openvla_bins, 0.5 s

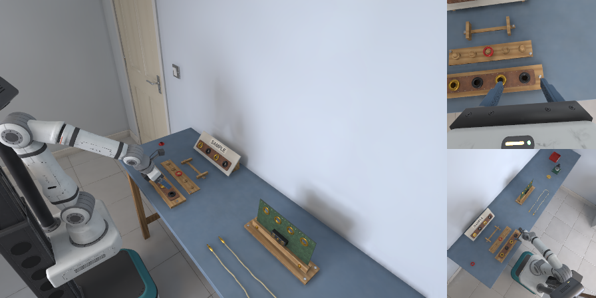R -278 150 1134, 37 56 74, 61 46 -65, 80. Base. Camera 883, 2 -83 -56

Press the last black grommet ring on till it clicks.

done
